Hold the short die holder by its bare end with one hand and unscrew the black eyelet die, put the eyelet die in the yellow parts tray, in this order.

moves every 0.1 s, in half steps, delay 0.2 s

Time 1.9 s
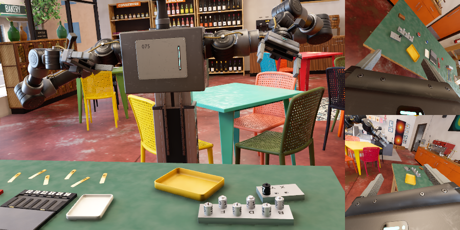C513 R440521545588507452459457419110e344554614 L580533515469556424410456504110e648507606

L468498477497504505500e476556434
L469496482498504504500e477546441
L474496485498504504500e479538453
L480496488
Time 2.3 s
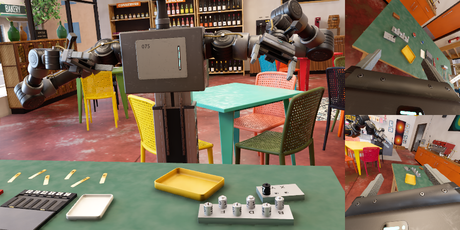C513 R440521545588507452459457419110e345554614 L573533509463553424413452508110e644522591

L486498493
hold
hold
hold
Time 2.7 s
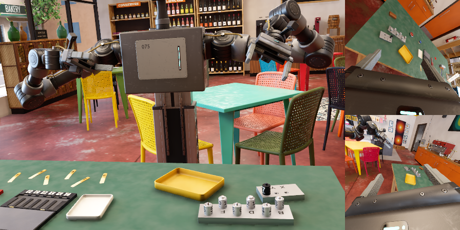C513 R440521545588507452459457419110e345554614 L569532507462552424413451510110e640528583

hold
R503500497506500498500 L501502486497508497500e504502507
R510498494515502493496 L500504466495516494500e504502507
R521496488528502484500 L503510435491528489500
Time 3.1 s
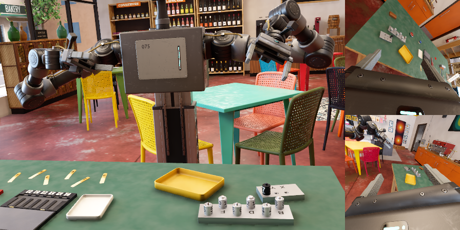C513 R440521545588507452459457419110e345554614 L569532507462552424413451510110e640528583

R529496481540504477492 L505512410487540487500
R539498472558504470500 L506518388482550484500
R547496466570506462494 L504520380477554482500
R553494464579506457500 L501522379476554484500
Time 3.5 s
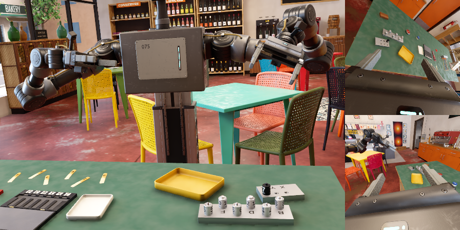C513 R444520542587507452454483413101e347555608 L570534492449551431415460534110e638532580

R556494464582508455494 L499524386474552488500e443474417
R550494469573506460500 L497522406474544491500e454450429
R542494475564506465500 L499518420476534494500e453442435
R536496478557506471500 L498518432481528495500e444438433
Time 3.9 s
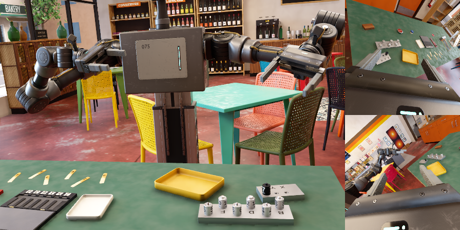C513 R456519534588507452455546424089e355555595 L570540468429546446432477570110e627534563

R536496478556506474494 L496520439482526494500e425432429
R535498476557510478500 L493522448483522496500e419438435
R533500475558514482500 L492522457487518497500e416446440
R535500476560518484494 L495520463487516497500e412464448
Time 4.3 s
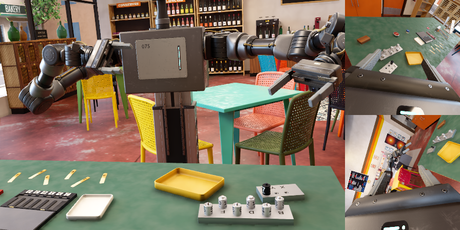C513 R464518529587509452466581453083e363555585 L569544455420542456448490585110e614520549

R544500471573524478500 L497516474487512497500e432490463
R552500462588532471494 L493516485490510498500
R559500458594540469500 L496514493
R561502457594544466494 L500508497498502501500
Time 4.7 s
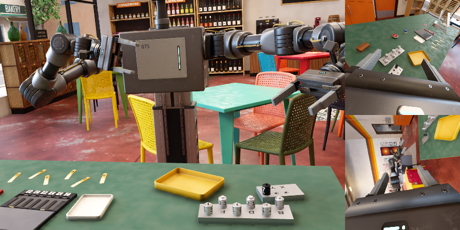C513 R472519523582521447476597503072e370546574 L567548448417539462458499591110e597513538

R559502458591550465500e564398446 L500502500
R558502460587554464494e556376461 L497498500500500500500
R555502459586562462500e562372469 Le496498501
R555504457583566462494e573384475
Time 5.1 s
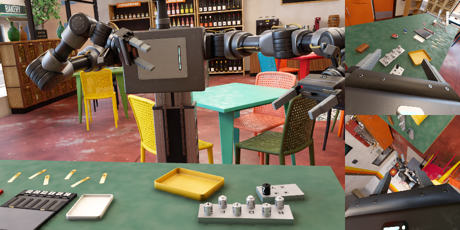C513 R485519514571540442511575565060e384529560 L567550447416539463460500591110e595514537

R556504455579570460500e582388483
R558506457573574460494e593396490
R553506461566574460500e597408497
R549506462560574463496e604434499
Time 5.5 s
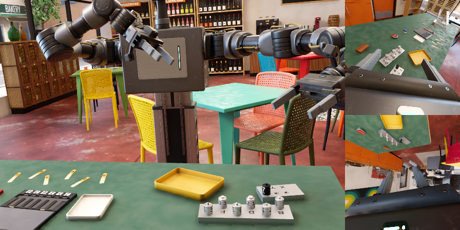C513 R496520504556557439562520576048e399504555 L567549447416539463460500591110e595514537

R541508465550568466500e601452502
R537512469541562471500e590464505
R528512474530552477500e575478505
R519512479524542482497
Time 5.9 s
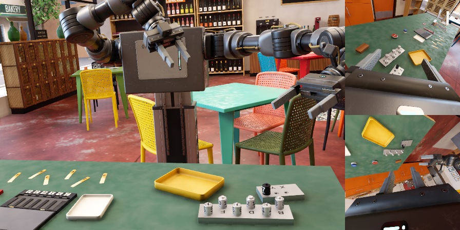C513 R506522496541569440591476534043e420489554 L567549447416539463459500591110e595514537

R513510487515528487500
R506508492509518492500
hold
R500502500502502499500
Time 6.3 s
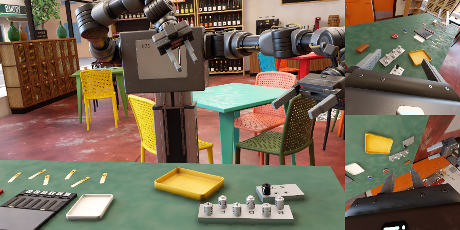C513 R510524492533574441593462504040e433486555 L567549447416539463459500591110e595514537

hold
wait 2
R500504500e498506501 L498506501e500506500
R500516500e498516501 L498516501e500518500
R500530500e498530501 L500530500e500530500
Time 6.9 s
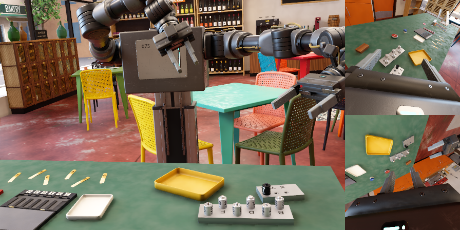C513 R510525492532574442592462502040e434487555 L567549447416539463460500591110e595514537

R500542500e499540498 L500542500e500540500
R500552500e497548497 L500552500e500548500
R500552500e497548497 L500550500e500548500
R498542501e499542498 L500542500e500542500
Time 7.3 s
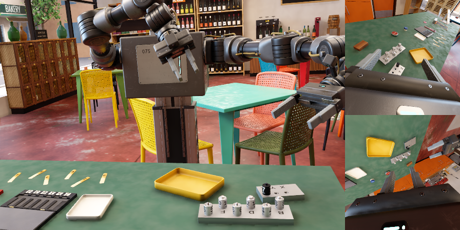C513 R510532492532574442592461502040e434492555 L567557447416539463460500591110e595520537

R498536501e500538500 L500538500e500540500
R498538501e500540500 L498540501e500540500
R500538500e500540500 L498540501e500540500
R500538500e500538500 L500536500e500538500
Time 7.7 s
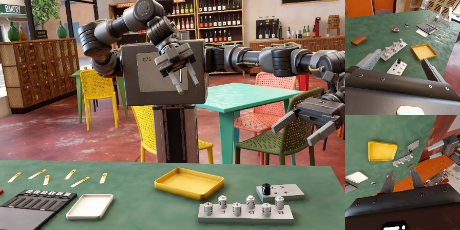C513 R510541492532574442592462502040e434501555 L567566447416539463460500591110e595529537

R500538500e500540500 L500538500e500540500
R498538501e500538500 L500536500e500540500
R498540501e500540500 L498540501e500542500
R500542500e500544500 L498542501e500544500
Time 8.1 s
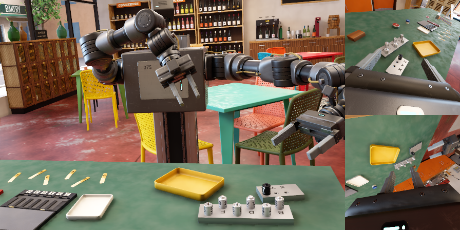C513 R510550492532574442592462502040e434510555 L567574447416539463460500591110e595538537

R500544500e500544500 L500544500e500544500
R500542500e500542500 L500542500e500542500
R500540500e500540500 L501540502e500540500
R498532501e501536502 L498532501e500536500
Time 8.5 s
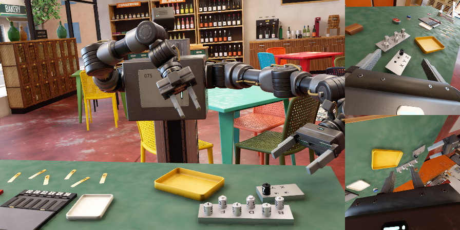C513 R510559492532574442592462502040e434519555 L567583447416539463460500591110e595546537

R498522501e503528503 L500522500e500528500
Re503512503
hold
hold
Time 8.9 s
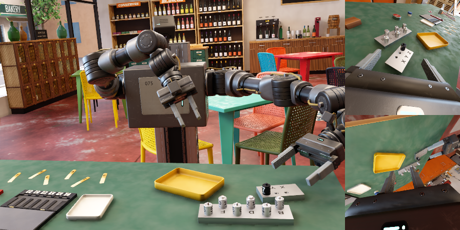C513 R510565492532575442592462502040e434526555 L567590447416539463460500591110e595554537

hold
R500502500
hold
L493510498
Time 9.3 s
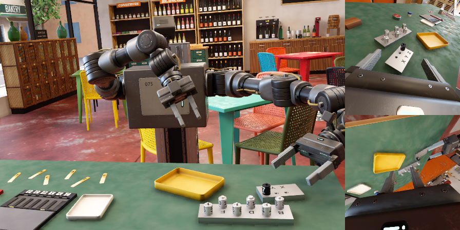C513 R510564492532574442592462502040e434526555 L567589447416539463460500591110e595554537

L481524493
L471536488
L470542486
L474536488
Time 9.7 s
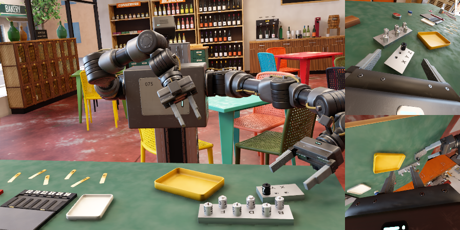C513 R510564492532574442592462502040e434526555 L565592446416539463460500591110e594556536

L482526491
L489512496
hold
hold
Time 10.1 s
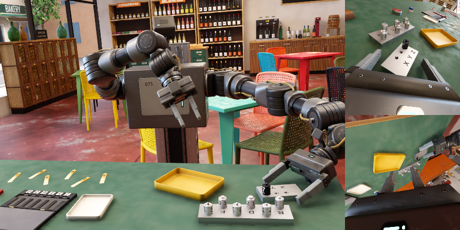C513 R510565492532575442592462502040e434526555 L560599444416539463460500592110e589561535

L500500500500500500460
L500500500500500500460
L500500500500500500460
L500500500500500500460
L500500500500500500460
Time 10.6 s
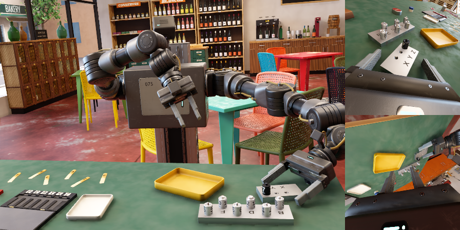C513 R510565492532574442592462502040e434526555 L560599444416539463460500591106e589561535

L497502503500500500460
L497502500500500500490
L499502498500500500490
L500502500500500500490
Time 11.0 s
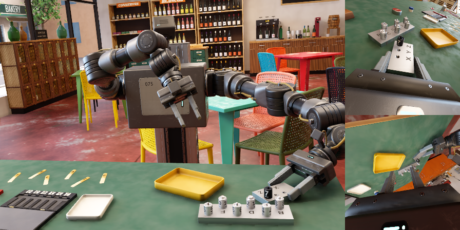C513 R510564492532574442592462502040e434526555 L560599444416539463460500591060e589561535

L500502500500500500490
hold
hold
L497502500
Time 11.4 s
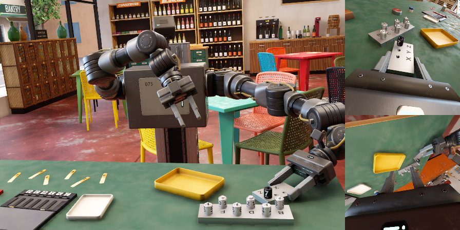C513 R510564492532574442592462502040e434526555 L560599444416539463460500591060e589561535

hold
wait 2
L497494500499500498500
L498484501496502498500e500490500
L494464505492504496500e508476504
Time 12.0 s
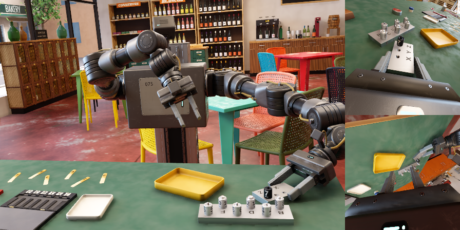C513 R510565492532574442592462502040e434526555 L560599444416539463459500591060e589561535

L487446513486504496500
L479444525483504496500e564488530
L477448535483502496500e586520543
L478450536482500494500e585538549
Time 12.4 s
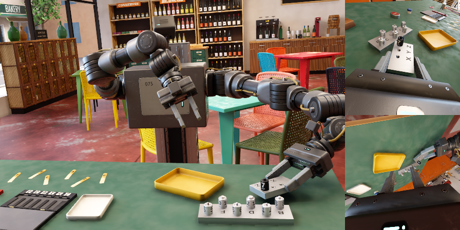C513 R510565492532575442592462502040e434526555 L558593445417540462461508592060e592557536

L472452544479500494500e578552552
L458456559474502493500e570562556
L448460569471500490500
L444466576470500489500
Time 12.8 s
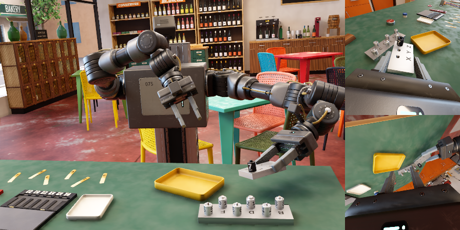C513 R511565492532575442592462502040e434526555 L552585453419540457462522590060e609564545

L439474583470500489500
L439482583471502488500
L437488581473502486500
L439492577473502486500
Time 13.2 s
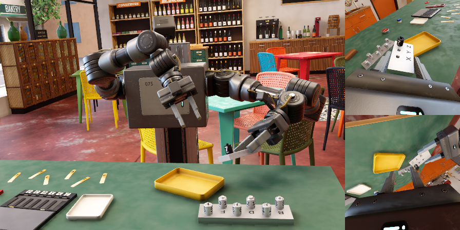C513 R510565492532575442592462502040e434526555 L540580469424538447465544583060e620573556

L446494569476500486500
L457494557481500490500
L468496543486502493500
L479498528491502495500
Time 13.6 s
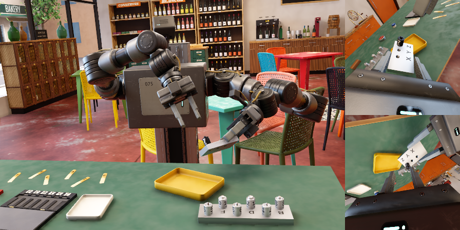C513 R510565492532575442592462502040e434526555 L529579484428536440470561573060e624576561

L489496515493500498500
L495496507
L498496504
hold
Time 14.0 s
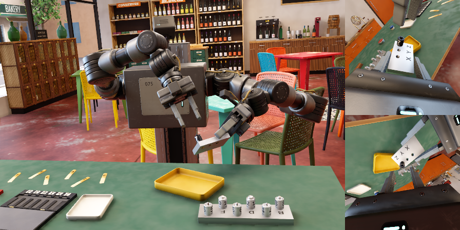C513 R510565492532575442592462502040e434526555 L525579488430535439473566570060e624576561

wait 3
L498494501
hold
hold
L500494503
L500494503497500503500
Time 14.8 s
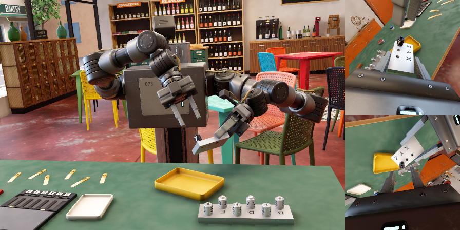C513 R510565492532575442592462502040e434526555 L525579489429535439473566570060e624576561

hold
R500500500
R501504494500504497500
R501512489502506496496
R507524481505508493500
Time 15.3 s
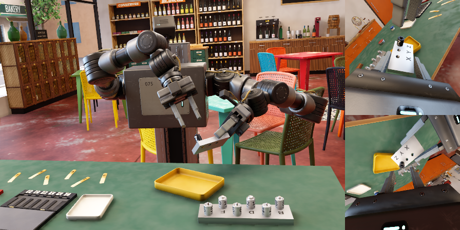C513 R510565492532574442592461502040e434526555 L525579489429535438473567569060e624577561

R512532474505512491494
R514534473505512491500
R513532478506510492500
R510524484505510493500
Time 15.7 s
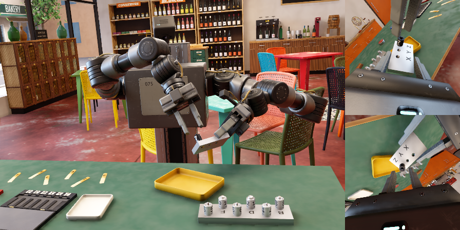C513 R512570487532575442590456494034e437530554 L525579489429535438472567569060e624576561

R508518488502508493500
R505512491
R502506493500502497500
hold
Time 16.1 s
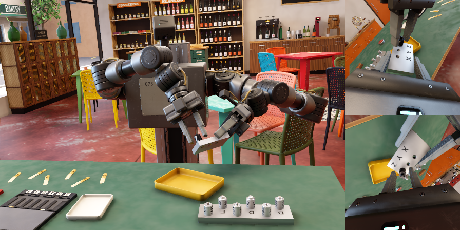C513 R515576483532575442587453487034e441534554 L525579489429535438472567569060e624576561

hold
R500498503500500500466
hold
hold
hold
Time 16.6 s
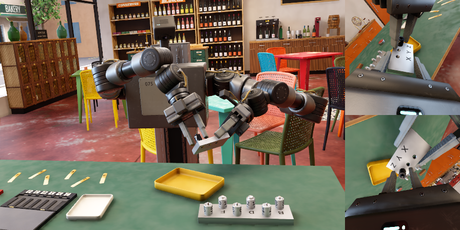C513 R515576482532575442587452486034e442535554 L525579489429535438472567569060e624576561

hold
hold
R500500503498496504500
R500500503485466526500
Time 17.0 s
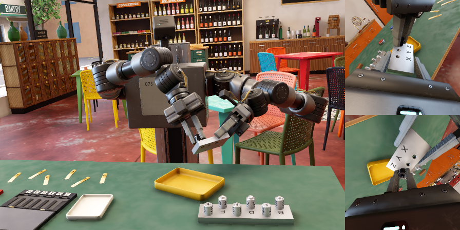C513 R515576482532575442587452486018e442535554 L525579489429535438472567569060e624577561

R500498503471434553500
R500498503463416565500e502464509
R500498503463414568500
R497498503463414568500
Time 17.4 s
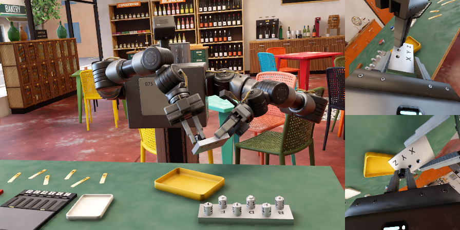C513 R515576482532575442595474520018e441533554 L525579489429535438472566569060e624577561

R497498503464416566500
R497500503464416566500
R498500501463414568500e508462516
R498498501464416566500
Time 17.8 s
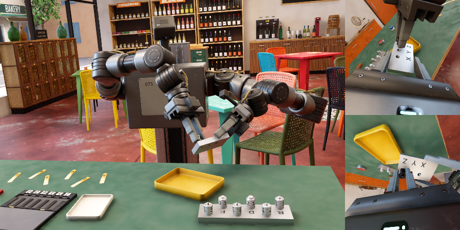C513 R515576482532575442563528572018e441526556 L525579489429535439473566570060e624577561

R497498503464416566500
R497498503463416568500
R497498503461416566500
R498498501464414566500e519464523
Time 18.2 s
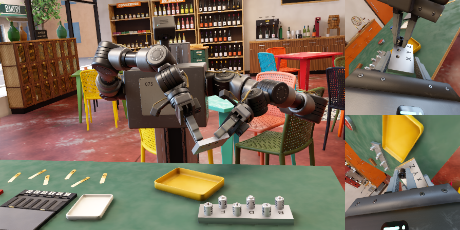C513 R515576483532575442491563577018e443519560 L525579489429535439472566570060e624577561

R498498501464416566500
R498498501463416568500e517478517
R497498503464416566500e507494505
R498498501463414568500e503500500
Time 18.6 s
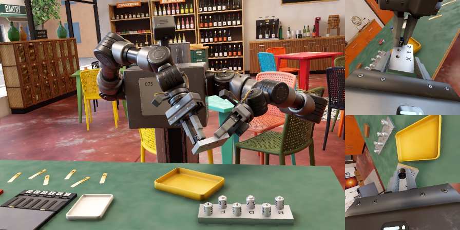C513 R515576483533575442425558532018e446512564 L525579488429535438472566570060e624577561

R498498501463416568500e503500500
R498498501463416568500e503500500
R498498501463414568500e503500500
R498498501463414568500e503502500
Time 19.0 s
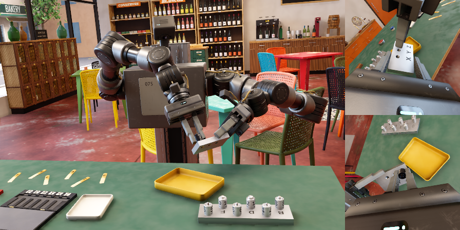C513 R515576483532575442407514466018e446511564 L525579488429534439472566569060e624577561

R498498501464416566500e503502500
R498498501463414568500e503500500
R500498503463414568500e505496503
R500498503463416565500e504498502
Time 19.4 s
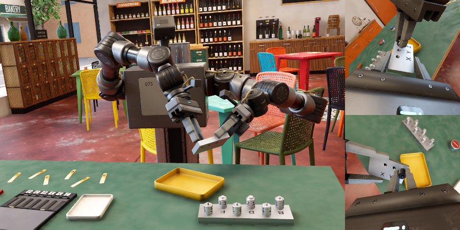C513 R515576483532575442450462422018e446511564 L525579489429534438472566569060e624577561

R500498503464414566500e503500500
R500498503463414568500e503500500
R500498503466420562500
R500498503478448539500e507494505
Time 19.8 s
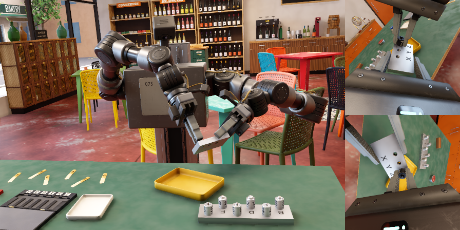C513 R515576483532575442526434429018e446511565 L525579489429535439472566569060e624577561

hold
hold
hold
R500498503501500502500
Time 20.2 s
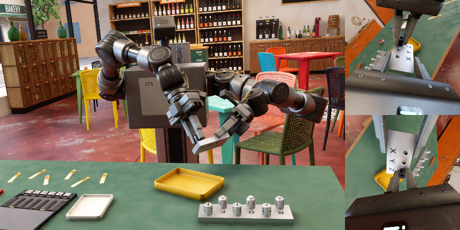C513 R515576483532574442560436451018e447510565 L525579489429535439472566570060e624577561

R500498503501500502512
hold
hold
hold
R498498501503506495500
